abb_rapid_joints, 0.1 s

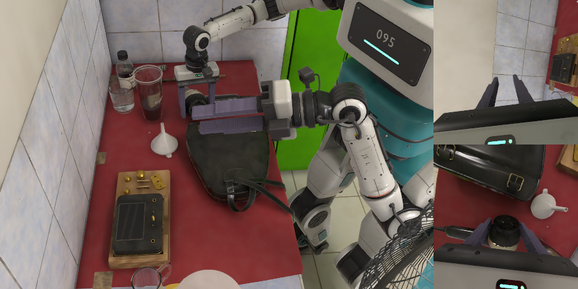R joints -5 58 -2 103 60 -87 -65, 364 -444 61, 5 6 -100, 97 -24 3, 79. L joints 35 1 -26 123 16 -75 114, 560 -22 445, 80 -55 -23, -34 -10 -94, 42. Torso joints 372. Base. Camera 827 500 982, -35 -61 -72, -87 49 1
T_ROB_R: MoveAbsJ [-5.4,57.8,-1.6,102.9,59.7,-86.9,-64.6], vmax, fine, tool0;
T_ROB_R: g_MoveTo 79.5;
T_ROB_L: MoveAbsJ [35.0,1.0,-26.2,123.1,16.2,-75.4,114.4], vmax, fine, tool0;
T_ROB_L: g_MoveTo 41.7;
Set_torso [372.1];
Set_base [0.0,0.0,0.0];

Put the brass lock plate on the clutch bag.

T_ROB_R: MoveAbsJ [-4.0,56.2,-4.3,100.2,57.9,-85.6,-65.5], vmax, fine, tool0;
T_ROB_R: g_MoveTo 71.5;
T_ROB_L: MoveAbsJ [35.0,1.0,-26.2,123.1,16.2,-75.3,114.4], vmax, fine, tool0;
